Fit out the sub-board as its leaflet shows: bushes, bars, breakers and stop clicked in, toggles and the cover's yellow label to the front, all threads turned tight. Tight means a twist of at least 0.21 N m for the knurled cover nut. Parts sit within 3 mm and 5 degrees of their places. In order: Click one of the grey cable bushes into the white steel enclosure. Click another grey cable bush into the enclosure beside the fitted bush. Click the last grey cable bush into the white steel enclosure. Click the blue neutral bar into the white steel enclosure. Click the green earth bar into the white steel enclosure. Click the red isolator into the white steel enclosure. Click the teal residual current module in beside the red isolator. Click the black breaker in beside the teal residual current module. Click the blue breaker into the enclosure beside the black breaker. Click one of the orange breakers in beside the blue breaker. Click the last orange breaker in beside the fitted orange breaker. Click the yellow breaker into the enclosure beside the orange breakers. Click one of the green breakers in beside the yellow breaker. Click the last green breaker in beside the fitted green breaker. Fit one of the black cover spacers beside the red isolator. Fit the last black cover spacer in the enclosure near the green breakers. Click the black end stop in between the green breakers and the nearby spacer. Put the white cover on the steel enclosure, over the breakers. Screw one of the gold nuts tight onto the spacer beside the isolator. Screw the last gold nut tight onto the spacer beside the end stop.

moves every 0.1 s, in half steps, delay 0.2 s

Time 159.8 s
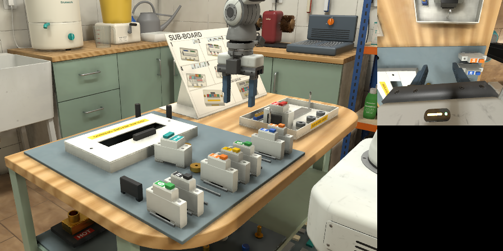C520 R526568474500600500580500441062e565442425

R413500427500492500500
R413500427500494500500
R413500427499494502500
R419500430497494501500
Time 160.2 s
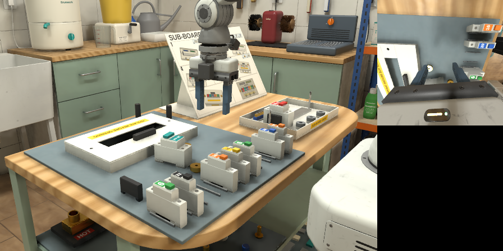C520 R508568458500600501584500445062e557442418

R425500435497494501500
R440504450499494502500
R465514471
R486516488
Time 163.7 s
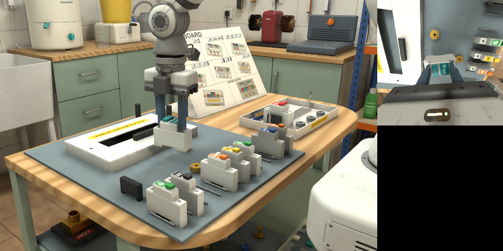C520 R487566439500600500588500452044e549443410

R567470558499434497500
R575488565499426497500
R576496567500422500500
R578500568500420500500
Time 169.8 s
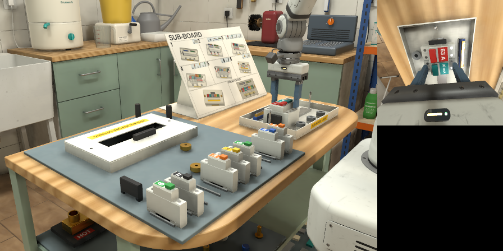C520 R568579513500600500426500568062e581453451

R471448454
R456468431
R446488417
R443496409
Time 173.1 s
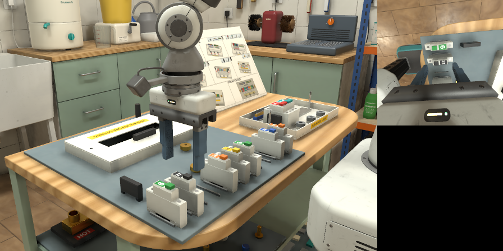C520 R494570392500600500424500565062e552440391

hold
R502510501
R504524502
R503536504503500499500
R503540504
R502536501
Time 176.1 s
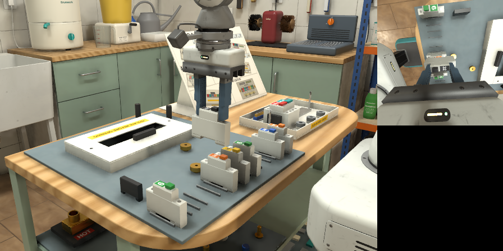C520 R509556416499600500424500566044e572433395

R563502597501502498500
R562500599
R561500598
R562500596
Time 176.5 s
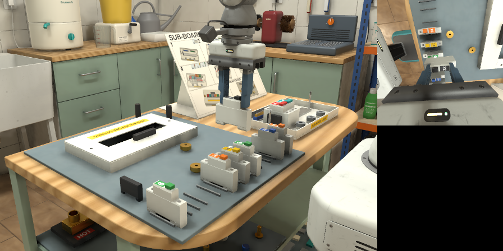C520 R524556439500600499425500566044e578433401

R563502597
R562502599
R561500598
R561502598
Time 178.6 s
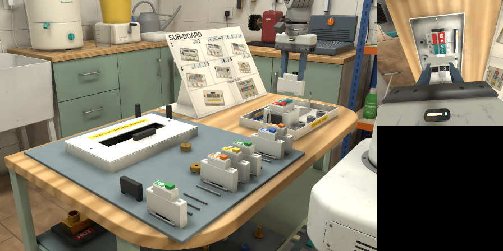C520 R573559518500600501426499567044e585447444

hold
R500508500
R502520501
R502534501
R499546502500498500500
R500552500
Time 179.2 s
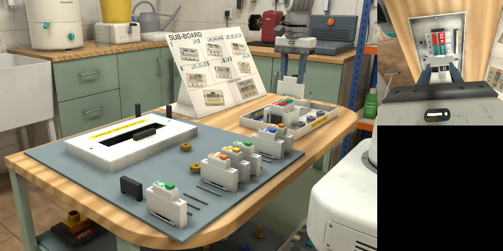C520 R573564518500600500426499567044e585449446

R500554500
R501548498
R501540498
R500530500
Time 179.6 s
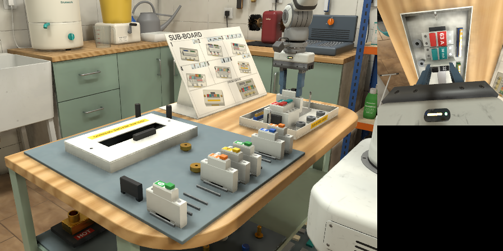C520 R573574518500600500426500567044e584452451

R498522499
R500518500
R500522500
R500524500
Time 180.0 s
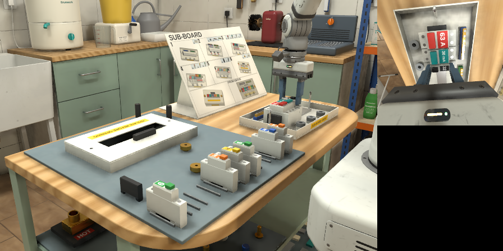C520 R573579518500600501426499567044e584455454

R498524499
hold
hold
R500518500
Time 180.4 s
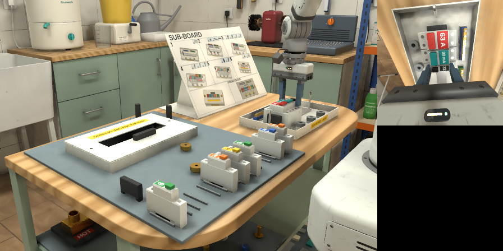C520 R573580518500600501426499567044e583456455

R500510500
R500502500
R500496500
hold
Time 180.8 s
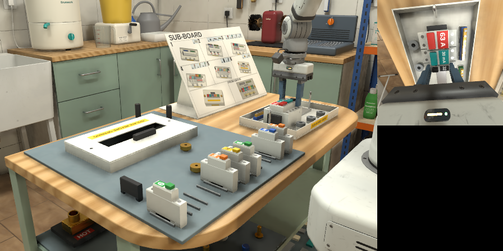C520 R573580518500600501426500567044e584456455

hold
R500496500499500502518
hold
hold
hold
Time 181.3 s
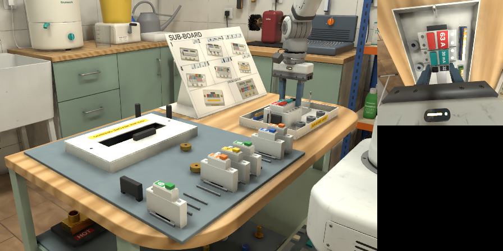C520 R573580519499600500426499567051e584455454

hold
hold
R499494497
R499482497
R496464489
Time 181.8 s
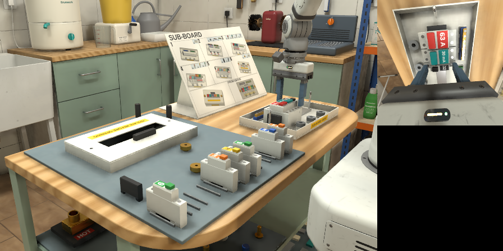C520 R573580518499600500426499567062e584455454

R488446474
R477446448
R465468422
R458488405
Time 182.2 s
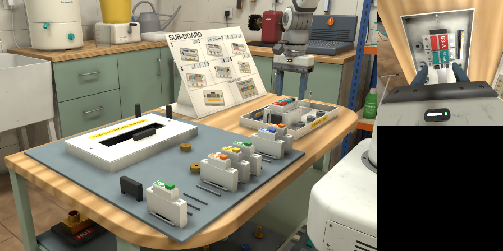C520 R572573516499600500426499567062e584451449

R455496402
R456498400
R458498401
R456498400498500499500
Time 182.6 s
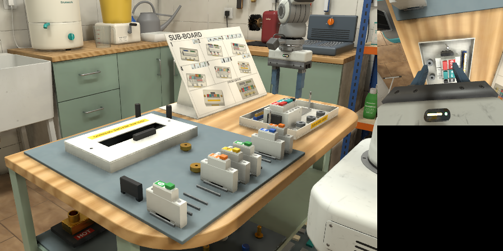C520 R563568494499600501426499567062e580441432

R456498400
R456500400
R456500400500498500500
R456498404
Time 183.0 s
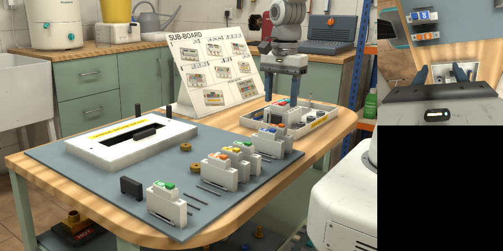C520 R554568473500600500426500567062e578437419

R461498413
R471504434
R483514462
R492516485
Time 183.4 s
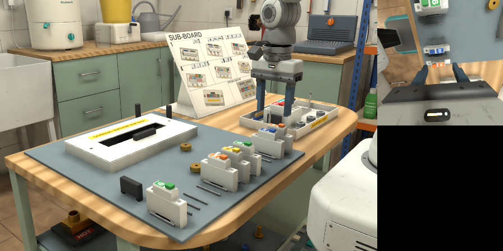C520 R546568453500600501425500566062e578434410

hold
R499502497
R500500500
hold
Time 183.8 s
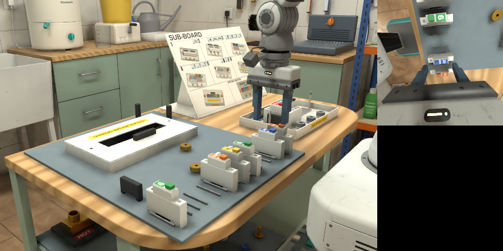C520 R544570450500600500425500566062e576434410

hold
hold
R499510502
R498524504500498500500
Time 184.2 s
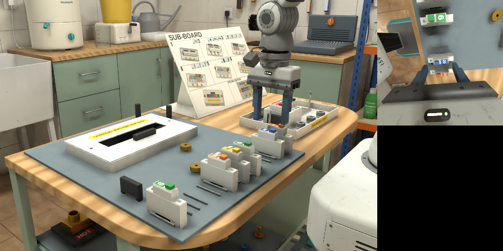C520 R544570450500600500425500566062e576434410

R498536504
R499542502
R500536500
R500524500
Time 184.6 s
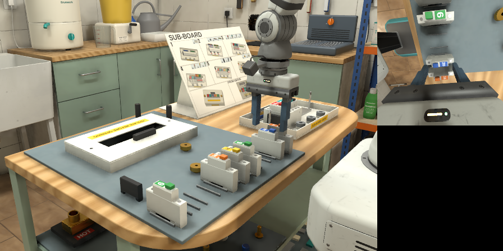C520 R544576450500600500424500566062e573436415

R500512500
hold
hold
hold
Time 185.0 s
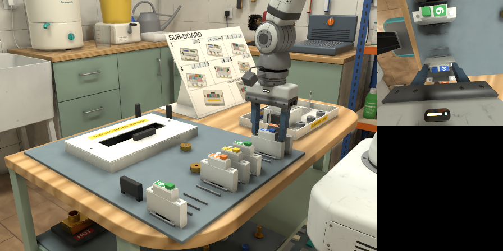C520 R544581450500600500425500566062e569439420

R503498499500500500460
R503500499500500500460
R500500500500500500460
R498500499500500500460
R500500500500500500490
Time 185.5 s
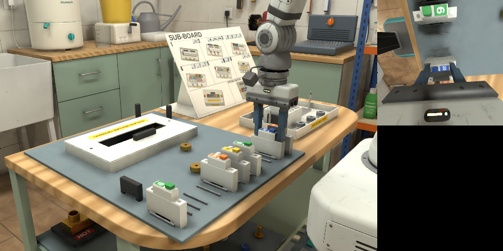C520 R544581450500600500425500566045e569439420

R500500500499500502490
R500492500500500500490
R500482500500500500500
R500462500
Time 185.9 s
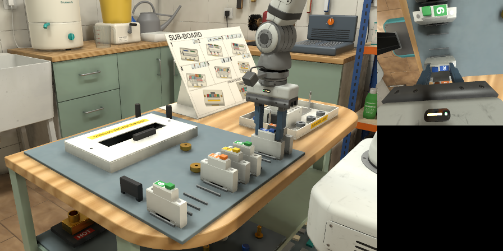C520 R544581450500600500425500566044e569439420

R500440500
R503422504
R504416511
R513426531
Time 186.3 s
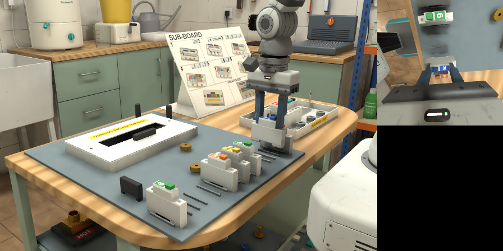C520 R544571450500600500425500566044e574435413

R527446558
R538468580
R544488591
R545498594501502498500
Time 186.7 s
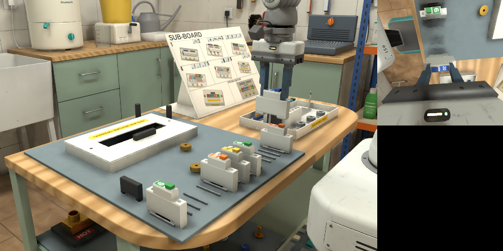C520 R549556462499600500425500566044e583433406

R545502597
R545502597
R545502597
R545502597
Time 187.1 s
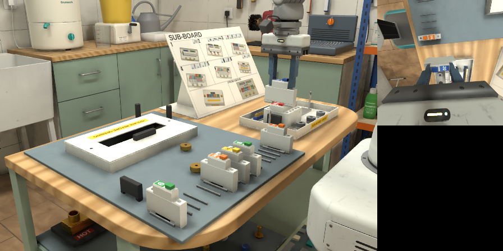C520 R558556482500600499425500566044e583436418

R545502597
R545502597502502501500
R545502597
R542502590
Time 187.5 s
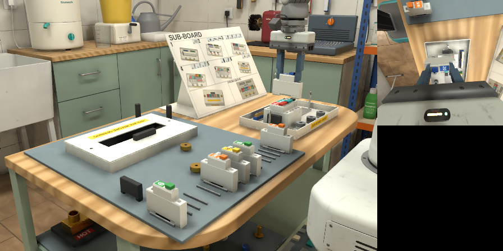C520 R566556500500600500425500566044e584439428

R539504582
R528510561
R515518532
R505516512
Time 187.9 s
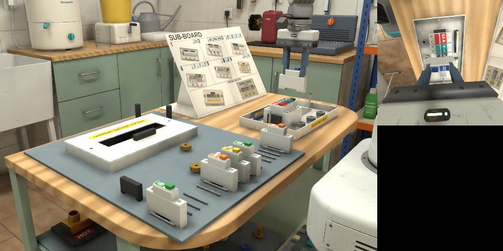C520 R575557519499600500426499567044e586446442

R502508501
hold
hold
hold
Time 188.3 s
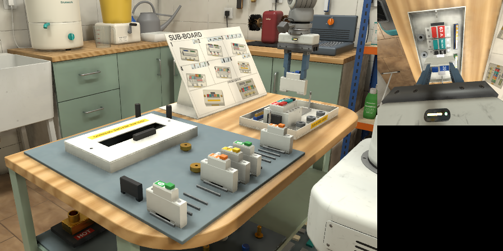C520 R576560521499600500426499567044e587449446

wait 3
R501508503500502500500
R501518503
R501534503500502500500
R500546500
R500552500
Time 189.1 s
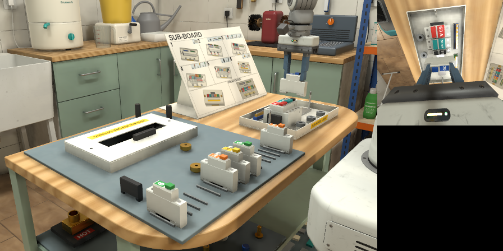C520 R576562522499600500426499568044e586450448

R500554500
R500548500
R500542500
R501530498
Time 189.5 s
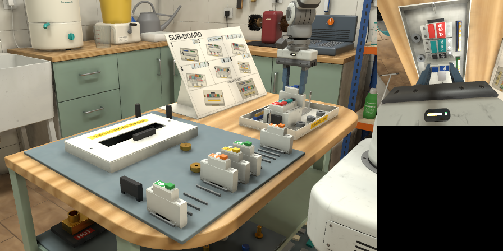C520 R576572522499600500427499568044e586454452

R501522498
R500516500
R500520500
R499526502
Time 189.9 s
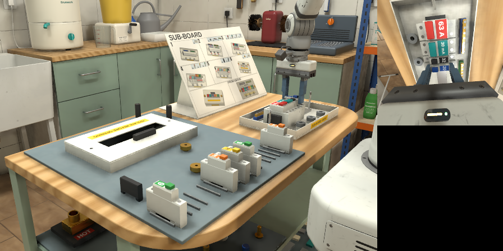C520 R576579522499600500427499568044e585456456

R497526501
R498524499
hold
hold
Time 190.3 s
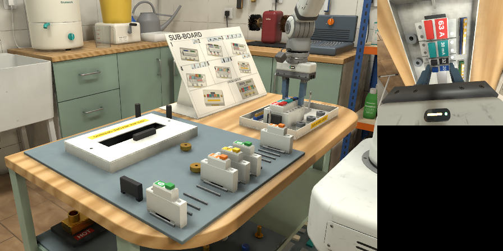C520 R576580522500600501427499568044e585457457

R500518500
R500510500
R500502500
R498496499
hold
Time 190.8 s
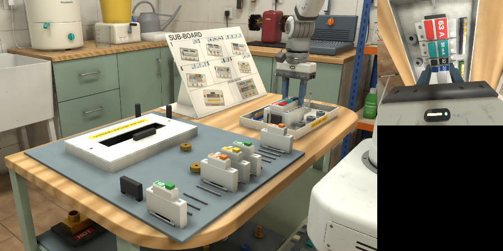C520 R576580522500600500427499568044e585457457

hold
R500496500499500502518
hold
hold
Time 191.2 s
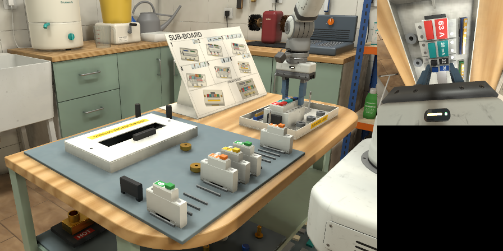C520 R576580522500600501427500568044e585457456

R500496500500500500500
hold
hold
hold
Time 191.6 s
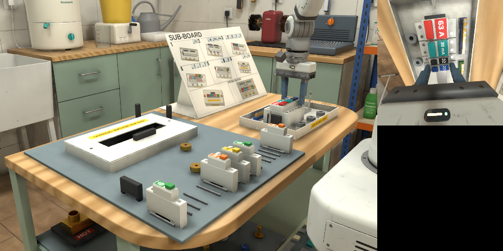C520 R576580522500600500427500568058e585457456

hold
R498492499
R498480499
R492462489
R483446471
